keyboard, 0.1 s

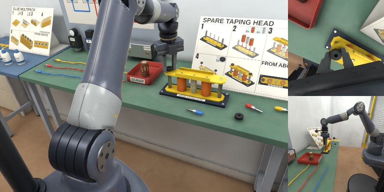R 66 450 870, 0 100 0, 96 0 29, 30. Camera 565, -5 56 83, 100 9 0

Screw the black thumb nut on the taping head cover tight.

> e10 x30
